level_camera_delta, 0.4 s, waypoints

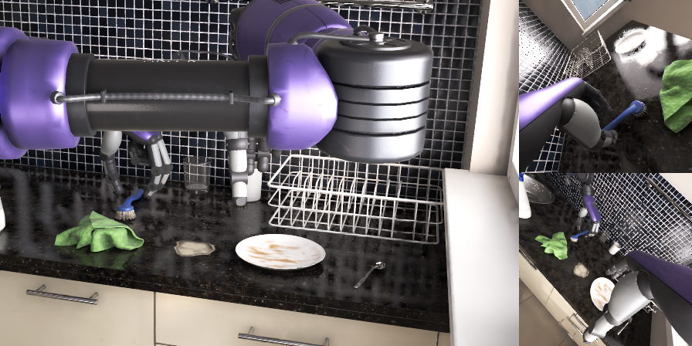R -24 389 1326, 0 100 0, -3 0 100, 168, tips 26 -19 216, 37 182 218, 7 183 219, -22 184 213, -49 181 180. L -310 560 1790, 0 100 0, -100 0 4, 55, tips 27 -41 217, 41 -122 219, 11 -122 219, -17 -70 116, -37 -68 104. Camera 614, 1 27 96, 100 -4 0

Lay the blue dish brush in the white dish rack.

R500500500t500500500i500500500m500500500r500500500l500500500 L500522500500500500501t500500500i500500500m500500500r500499500l500500500
